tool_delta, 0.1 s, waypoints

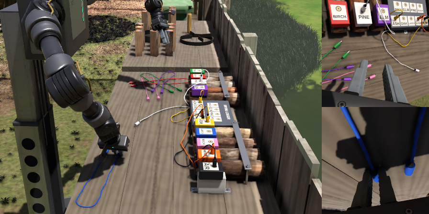R -172 836 1387, 11 80 58, -98 0 19, 12. L 25 556 2038, 31 85 -43, -38 -31 -87, 27. Base. Camera 1701, 0 42 91, 100 0 0

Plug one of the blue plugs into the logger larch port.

R499499498500500500488 L501500501500500500500 B500500500
